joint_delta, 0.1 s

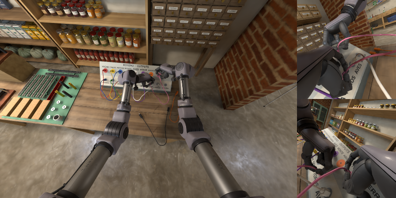R joints 48 -4 61 42 -71 -35, 712 -76 953, 9 40 -91, 72 60 34, 0, tips 16 38 105, 21 53 108, 5 44 64, -12 41 57, -27 39 52. L joints 45 -12 58 41 -71 -46, 666 -18 904, 2 -41 -91, -57 74 -34, 0, tips 17 -36 105, 21 -52 107, 5 -44 64, -12 -41 57, -27 -39 52. Torso joints 445. Base. Head 0 63. Camera 221 0 1537, 45 0 -89, 0 -100 0

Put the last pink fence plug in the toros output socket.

R506501491501500499500t502513496i499487492m500501499r500501499l500500500 L508502484501505497501t502483494i499515492m500500499r500499499l500499499 T499 B500500500
